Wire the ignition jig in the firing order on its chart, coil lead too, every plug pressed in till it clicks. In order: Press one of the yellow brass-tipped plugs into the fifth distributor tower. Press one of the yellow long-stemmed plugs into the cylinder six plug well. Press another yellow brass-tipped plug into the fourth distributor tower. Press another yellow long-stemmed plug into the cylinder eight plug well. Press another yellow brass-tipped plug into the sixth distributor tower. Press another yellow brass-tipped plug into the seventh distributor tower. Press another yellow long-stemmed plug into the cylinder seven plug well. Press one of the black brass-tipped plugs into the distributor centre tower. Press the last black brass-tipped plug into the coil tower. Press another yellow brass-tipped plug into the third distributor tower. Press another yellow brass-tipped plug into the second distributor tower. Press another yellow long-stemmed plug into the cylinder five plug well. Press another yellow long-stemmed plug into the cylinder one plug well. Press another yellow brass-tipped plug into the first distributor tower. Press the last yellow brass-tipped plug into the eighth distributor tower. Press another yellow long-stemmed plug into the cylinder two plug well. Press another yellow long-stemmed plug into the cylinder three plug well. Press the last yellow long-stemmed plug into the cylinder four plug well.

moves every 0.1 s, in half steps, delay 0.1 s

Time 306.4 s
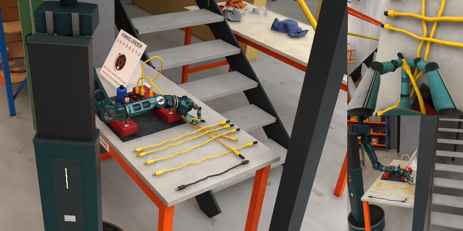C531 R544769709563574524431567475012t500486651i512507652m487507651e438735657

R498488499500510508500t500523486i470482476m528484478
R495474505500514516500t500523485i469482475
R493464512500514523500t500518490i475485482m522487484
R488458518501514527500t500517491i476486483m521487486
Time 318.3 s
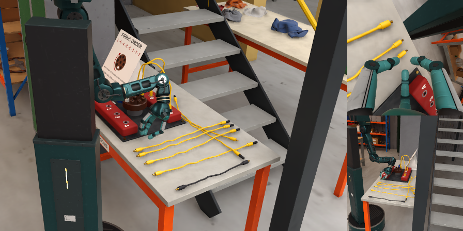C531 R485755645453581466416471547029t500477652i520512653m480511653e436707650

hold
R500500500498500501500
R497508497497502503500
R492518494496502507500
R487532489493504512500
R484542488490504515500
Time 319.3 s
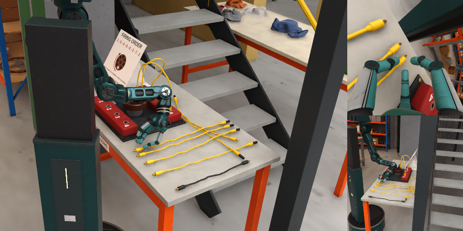C531 R480765641440569460424464553029t500477652i520512653m480511653e440705652

R490522492
R490518494500500500500
R493514496
R496510499
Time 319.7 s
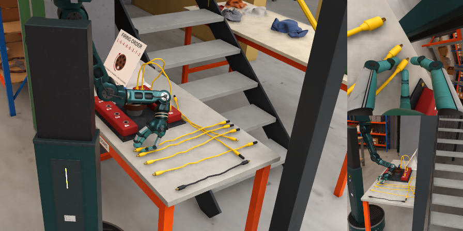C531 R478770640439568459424464554029t500477652i520512653m480511653e440705651

hold
hold
Rt500502501i495497499m503498500
Ri495497500m504498500
Rt500503501i495497500m504498500
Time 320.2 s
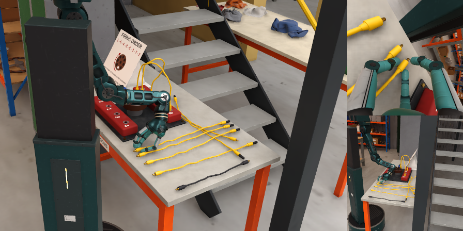C531 R478770640439568459424464554026t500479651i519511653m481511652e440705651

R498504499t500503501i496498500m504498500
Rt500503501
Rt500502499i494496497m506497497
Rt500508495i487492492m514492492
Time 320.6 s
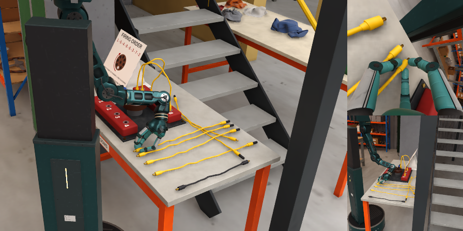C531 R478770640439568459424464554016t500484652i514508653m485509653e440705651

Rt500512493i483490489m519489488
R493500498t500513493
R480498493t500513493i487492491m519489488
R463496485
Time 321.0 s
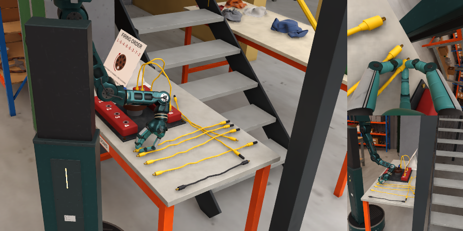C531 R477770640439568459424464554009t500484651i507504649m487508651e440705651

R444498475499498502500t500514493i490494493
R436500467i493496495
R435502463
R436504461501498502500i497498499m516490490
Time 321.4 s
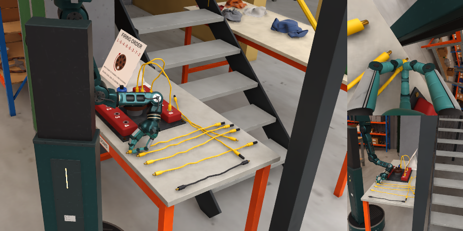C531 R468770635439568459423464553004t500485651i502501646m488507651e429709647

R435508459499498502500t500512494i494497497m517490489
R435512459499498502500t500513494i493496497m518490489
R443514463
R457508470t500508496i496498497m511493493
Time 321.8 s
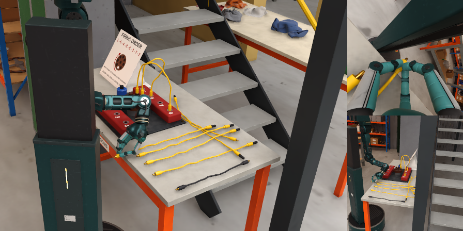C531 R456771627439567458423463552002t500486650i500500645m488507651e415711642

R468506480t500501499i500500499m502499499
R482506488500498500500t500494501i508505502m495503501
R495506497503498495500t500491502i514508505m492505502
R505506503506500492500i515509506
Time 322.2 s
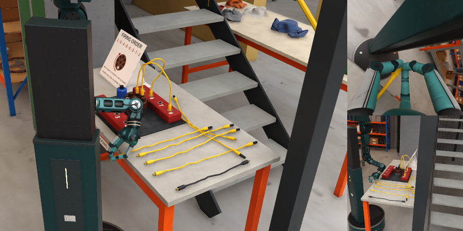C531 R448773623439567457423463552003t500486650i502501645m489507651e408711640

R507506504508500490500i511507505m495503501
R505506505506500490500t500498501i507504503
hold
hold
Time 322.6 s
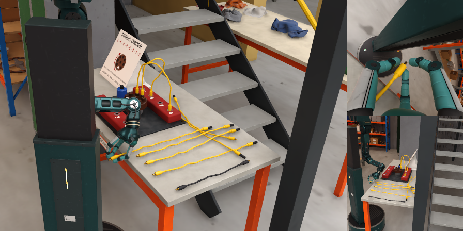C531 R450774623444573460420466550024t500479652i517510651m482511652e406710640

R502500499
hold
R502500501
R503502503502502499500
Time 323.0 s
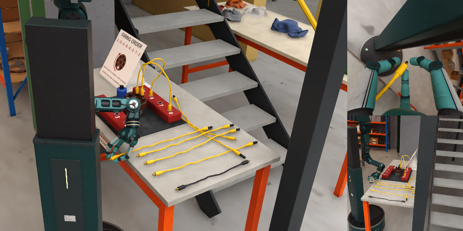C531 R450774623445573460420467550026t500478652i518511652m481511652e405710640

R505502505505502497500
R510502506507502496500
R512502507507502496500
R512504507507504496500
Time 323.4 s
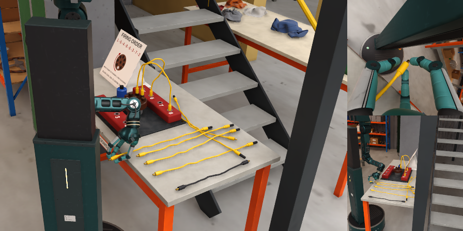C531 R451775624445575463420466550026t500478652i518511652m481511652e406710640

R508504506
R505502505503502497500
R505502505i501501501m499501501
Rm497501501
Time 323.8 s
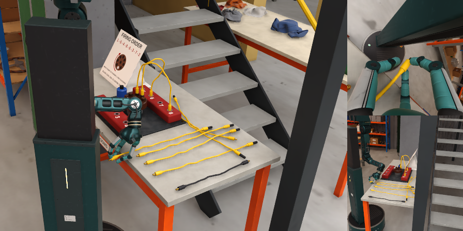C531 R453775626446578467420466550025t500478652i518511652m483510652e406710640

hold
Rt500502500i498499500m499501501
Rt500505500i495497500m503498501
R505500503500502500500t500505500
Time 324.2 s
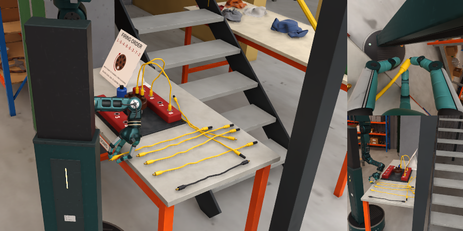C531 R453775626447578467420466550025t500479652i519511653m483510652e406710640

Rt500505500i495497500m504498500
Rt500501500i497498499m502499499
Rt500507496i489494494m510494494
Rt500513493i482490489m517490489
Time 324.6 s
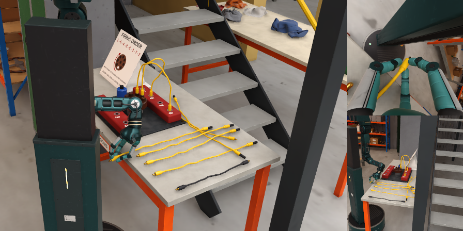C531 R453775626446578468420466550017t500483653i515509653m486508653e407711640

Rt500516491i480488487m520488487
Ri482490488m519489488
hold
hold
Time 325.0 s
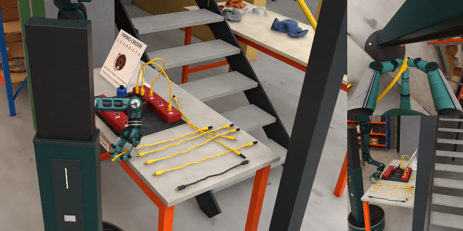C531 R453775626446578468420466550012t500485651i512507651m488507651e407711640

Ri483490489
hold
hold
hold
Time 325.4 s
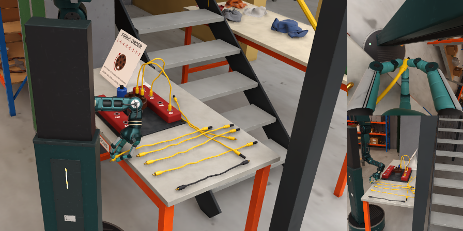C531 R453775626446578468420466550012t500485651i512507651m488507651e407711640

hold
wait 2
R503478495494502493500t500517490i480488485m521486485
R508454490488506487500t500523486i473484479m528483478
R520430482484510479500t500521487i475485481m526484480
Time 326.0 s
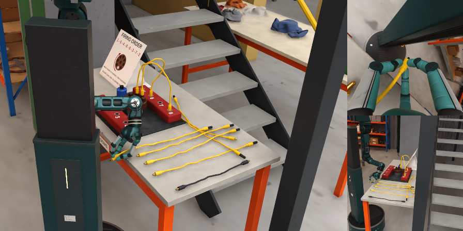C531 R454772625449579467420470552011t500486651i512507651m488507651e406710640

R533416477481512476500t500522487i474485480m527483479
R541412468480514472500t500523485i473484478m528482477
R544412464480512470500t500523486m528482477
R539412461482512470500m528482477
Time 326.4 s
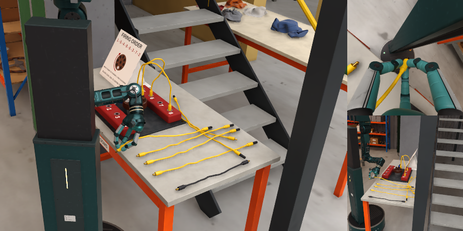C531 R461756620460583460421492561011t500486650i511506651m488507651e405710640

R533410458482510470500m528482477
R523408455482510470500m528481477
R513408455482510470500m528481477
R501404458484510469500m528481477
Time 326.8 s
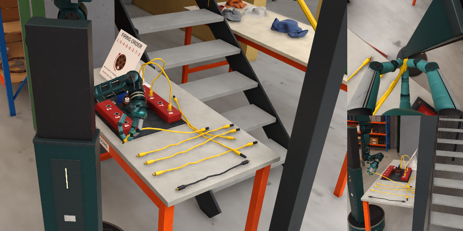C531 R468737611476585453427516566010t500486650i511506651m488507651e406710640

R494404469483510467500m528481477
R489414499487508466500m528481477
R488432534493504465500m528481477
R493464568505498470500i474485479m528481477
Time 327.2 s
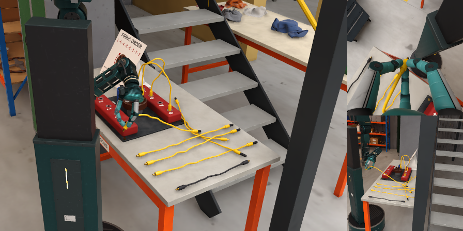C531 R467718608493584446438539568010t500486650i511506651m488507651e405710640

R499496591512492476500m528481477
R502516601518486483500t499523486m528480476
R502526601524482488500t499523486m528480477
R502530601527480493500t499523486m528480477
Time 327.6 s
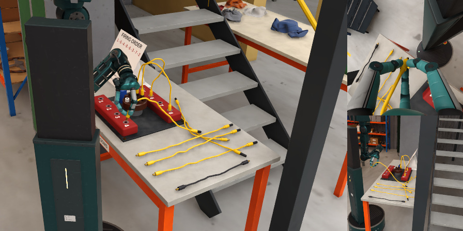C531 R467717626511588453441544568010t500486650i511506651m488507651e403710636

R500530601530478494500t499523486m528480477
R496530602530476496500t499523486m528480476
R494528603533474500500t499523486m528480476
R491526601533474502500t499523486m528480476
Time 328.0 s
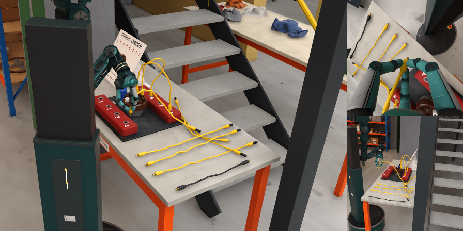C531 R467723647521594473432534565010t500486650i511506651m488507651e404710634

R491524601532472504500t499523486m528480476
R492522603530472505500t499523486m528480477
R494520603530472505500t499523486m528480477
R496518604528470503500t499523486m528480477
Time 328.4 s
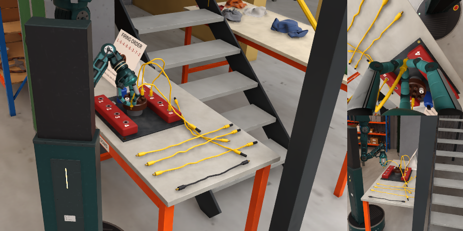C531 R466728668522598498420519557010t500486650i511506651m488507651e406710634

R499518606525470502500t499523486i474485480m528480476
R505516606523472500500t499523486m528479476
R511514605520472499500t499523486m528479476
R517514605519470495500t499523486m528479476
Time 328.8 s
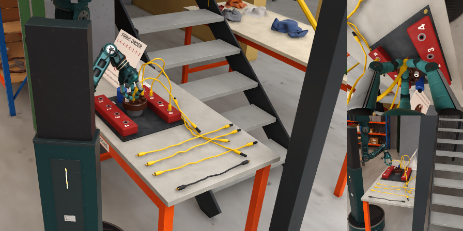C531 R466731690520596517410511542010t500486650i511506651m488507651e409711637

R523514604516470492500t499523486m528479476
R526516601513468488500t499523486m528479476
R527520594513468486500t499523485m528479475
R522522575509470487500t499523485m528479475
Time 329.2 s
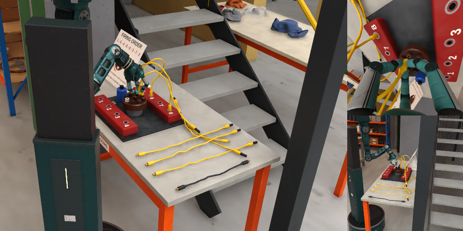C531 R471733711521593531404514523010t500486650i511506651m488507651e413711644

R516522552507472488500t499524485m528479475
R508518531503478489500t499523486m528479476
R504514514502486493500t499523486i475486481m528479476
R500508506501492496500t499521487i477487483m526480478
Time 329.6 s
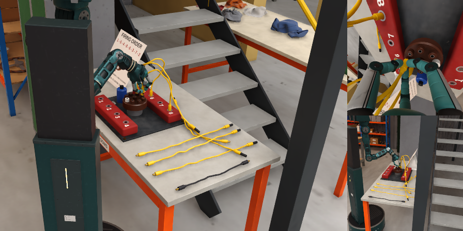C531 R474737720522590538403521507010t500486650i511506651m488507651e414711645

R501506502501496498500t499516491i484491489m520483484
Rt499516491m520483484
Rt499517491m520483484
Rt499517491m520482484
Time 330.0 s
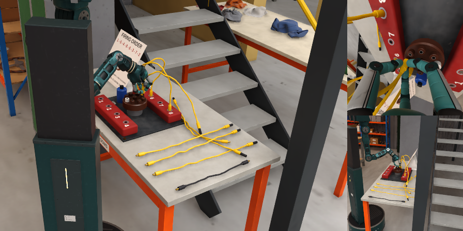C531 R474738721523589539403523504011t500486650i511506651m488507651e413711644

Rt499517491i484491490m520482484
Rt499517491m520482485
Rt499517491m520482484
Rt499517490m520482484
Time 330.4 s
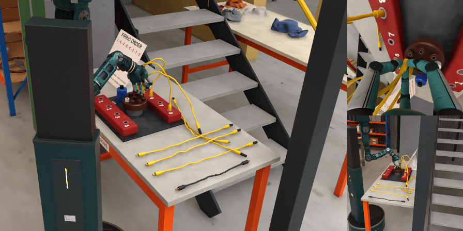C531 R474738721523589539403523504011t500486651i511506651m488507651e413711644

Rt499517490m520482484
Rt499517490m520482484
R500502500496500501500t499517490m520482484
R501510502489500505500t499517490m520482484
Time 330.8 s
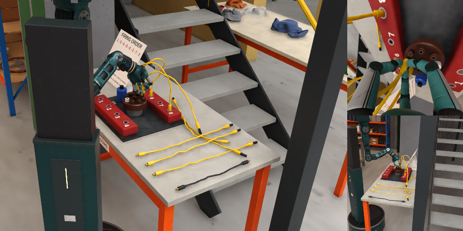C531 R474738721523589539403523504011t500486651i511506651m488507651e413711644

R501516504485500506500t499517491m520482484
R503516503491500504500t499517491m520482484
R502514499497500503500t499517491i485491491m520482484
R500512500t499518491m520481484
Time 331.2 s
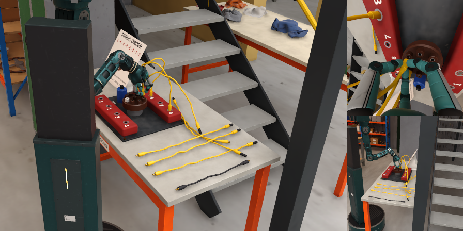C531 R474741721519593532402520503011t500486651i511506651m488507651e415710648

R498510499t499518490m520481483
R498510499t499518490m520481484
R499510498t499519489i484491489m521481482
R500508500t499521487i481489487m524479479
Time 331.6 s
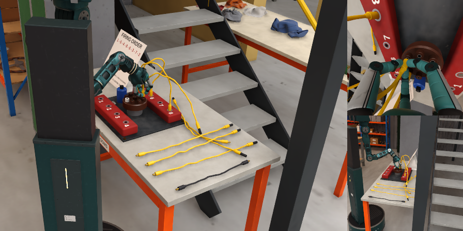C531 R474743721519593533402519503011t500486651i511506651m488507651e415710647

R500506500498500501500t499524485i478487484m527478476
Rt499525484i477487483m528477474
Rt499525484m528477474
R498506501t499524484m528477474
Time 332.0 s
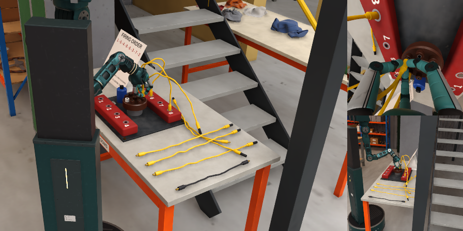C531 R474743721519593532402520503010t500486650i511506651m488507651e415710647

R498508501t499523485m528477474
R500512500t499523486m528477475
R500514500t499523486m528477475
R500518500t499523486m528477475
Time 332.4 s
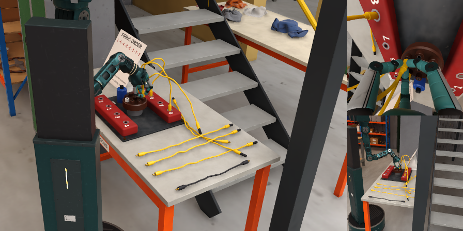C531 R474744721519593532402520503010t500486650i511506651m488507651e415710647

R500524500t499523486i477487484m528477475
R500526500t498523486m527477475
R500528500t498523486i478487484m527477475
R500526500t498523486m527477475
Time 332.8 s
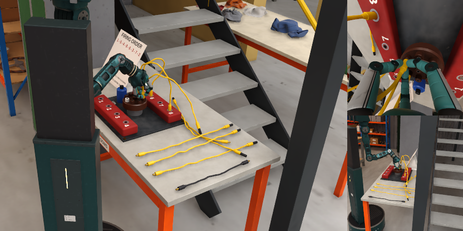C531 R474745721520592533402520503010t500486650i511506650m488507650e415710647

R498526501i473484477m529483477
hold
hold
R500518500t500514492i483490488m519489488
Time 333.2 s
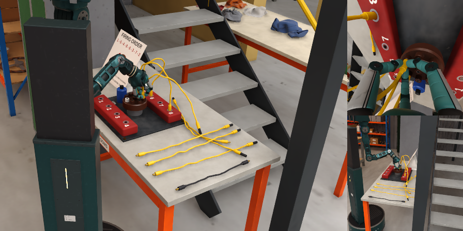C531 R474745721520592533402520503010t500486650i510506650m488507650e415710647

R498510501t500503499i497498499m504498499
R498504501t500499500i501500500m499500500
R500502500t500499500i501501500
R500500500t500499500i502501500m499501500
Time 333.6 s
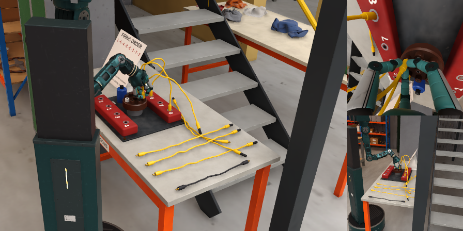C531 R474745721519593532402520503013t500484651i511507650m487508651e415710647

R498498501t500499500i502501500m499501500
R494488493
R492474486t500499499
R488460476
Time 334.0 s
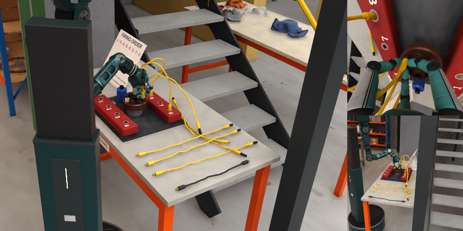C531 R474744720519593532402519503017t500481651i513508650m485508651e415710647

R482450472
R480444470t500499501i503502501m498501501
R484448469499502502500t500497502i505503502m496502501
R498470461488506509500t500496502i506503502m495503501
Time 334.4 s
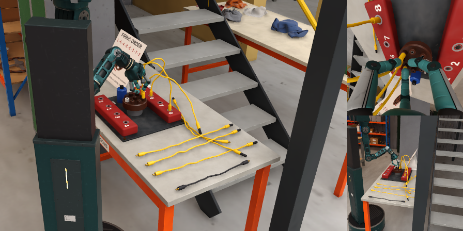C531 R470733714519593532402519503019t500481651i515508651m485509651e413711644

R513496453478508518500
R526516440473512524500
R532528425471514524500t500499500
R535532414471516524500
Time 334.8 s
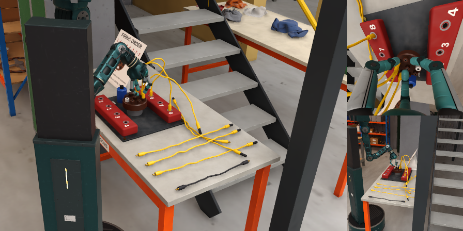C531 R473733703509598517401508508028t500478652i519511652m480511652e416710647

R536534408471516524500
R537536404471514524500
R538536401471514522500
R538534399471514522500
